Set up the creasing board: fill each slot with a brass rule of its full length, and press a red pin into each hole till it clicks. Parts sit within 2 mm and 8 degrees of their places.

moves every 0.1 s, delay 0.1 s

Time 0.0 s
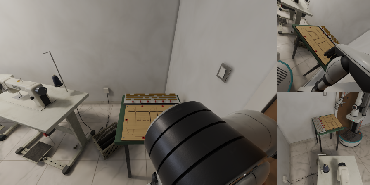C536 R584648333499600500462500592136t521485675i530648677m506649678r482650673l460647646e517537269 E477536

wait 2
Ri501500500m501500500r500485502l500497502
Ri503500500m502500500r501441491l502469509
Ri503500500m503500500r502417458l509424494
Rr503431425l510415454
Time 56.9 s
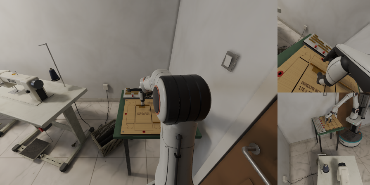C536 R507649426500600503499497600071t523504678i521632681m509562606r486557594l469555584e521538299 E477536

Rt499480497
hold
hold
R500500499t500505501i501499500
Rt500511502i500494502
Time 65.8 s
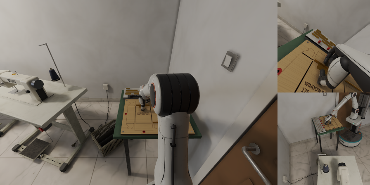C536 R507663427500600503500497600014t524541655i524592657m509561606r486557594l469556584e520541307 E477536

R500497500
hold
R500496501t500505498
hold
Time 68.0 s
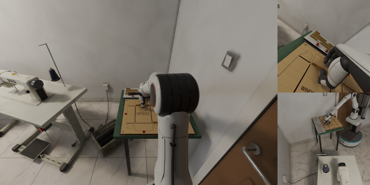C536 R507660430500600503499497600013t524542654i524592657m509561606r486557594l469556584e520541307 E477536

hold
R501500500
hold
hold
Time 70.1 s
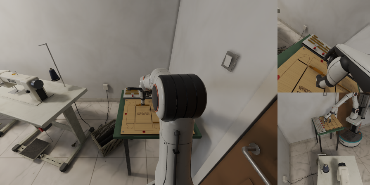C536 R507649429500600503500497600067t524513675i524627678m506577654r486557594l469556584e521539302 E477536

Rt498480498i507509499m503547511
Ri503506498m502522500
hold
hold
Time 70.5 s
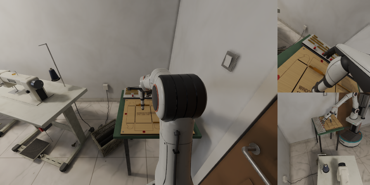C536 R507649429500600503499497600136t522485675i533646678m509645678r486557594l469556584e521539302 E477536

Rt500499500m500502500
Rt500510502i500492501m500495500
Rt500516502i500486501m500489500
Rt500516501i500486501m500488500
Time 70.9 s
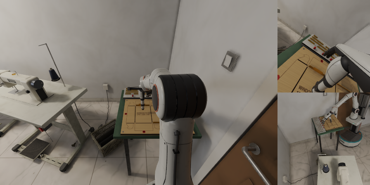C536 R507649429500600503499497600126t522494677i533640678m509643678r486557594l469556584e521539302 E477536

R500499498t500510500i500488500m500488500
R500499498499500500500t500510500i500488500m500488500
Rt500512500i500489500m500488500
R500499499499500500500t500512500i500488500m500488500
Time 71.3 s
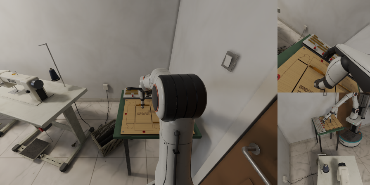C536 R507649429500600502499498600095t522509677i533624678m509627678r486557594l469556584e521539302 E477536

R500499498t500510500i500488500m500488500
R499499498499501500500t500509500i500488500m500488500
Rt500509500i500488500m500488500
R500499498499500501500t500509500i500488500m500488500
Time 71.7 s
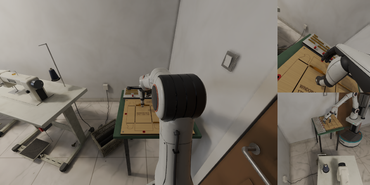C536 R506649428500600501500499600070t522520677i533610678m509613678r486557594l469556584e520539302 E477536

Rt500509500i500488500m500488500
R500499498499500500500t500510500i500488500m500488500
R500499498499500500500t500510500i500487500m500488500
R500499499499500500500t500511500i500487500m500488500
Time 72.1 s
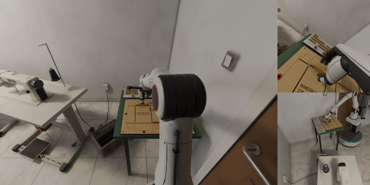C536 R506649428499600499500501600043t522532677i533594678m509598678r486557594l469556584e521539302 E477536

Rt500512500i500494500m500487500
Rt500512500i500495500m500494500
Rt500501499m500499499
Rt500505498i500495499m500497499r500501498l501500499
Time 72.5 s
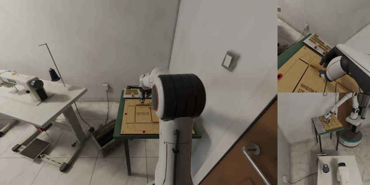C536 R506649428499600498500502600017t522546677i533584678m509585678r486557594l469556584e521539302 E477536

Rt499504500i500499500m500498500r500501500l501500500
Rt500508499i500497499m500497499r500500499l501500499
Rt501512497i499495498m500496498r500500496l500500497
Rt500499500i500501500m500501500r500500501l500500501
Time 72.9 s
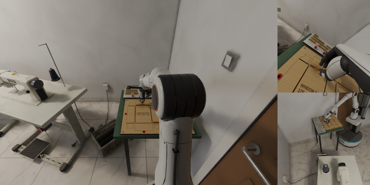C536 R506649428499600498500502600006t522554675i533579677m509582677r486557592l470556583e521539302 E477536

Rt499496501m500501501r500500502
Rt499494502
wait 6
R500500499
hold
